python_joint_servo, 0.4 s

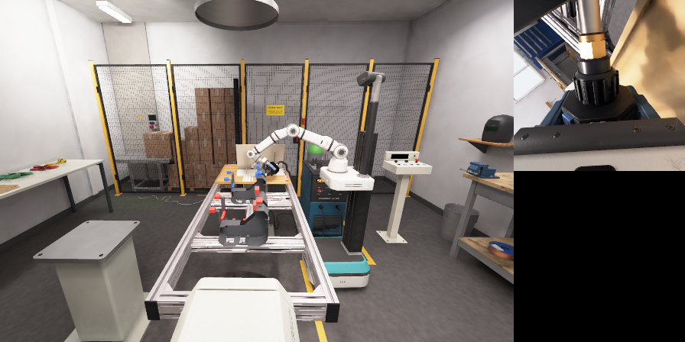R joints 5 62 66 19 107 140, 580 25 131, -74 38 -55, 18 -68 -71, 78. Torso joints 605. Base. Camera 733 1636 638, -2 -96 -30, -100 2 0
arm.servo_j([0.088, 1.076, 1.144, 0.335, 1.861, 2.437])
arm.gripper.move(0.078)
torso.move(0.605)
base.move(0.000, 0.000, 0.000)

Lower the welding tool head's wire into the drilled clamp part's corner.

arm.servo_j([0.082, 1.080, 1.135, 0.331, 1.870, 2.448])
arm.gripper.move(0.068)
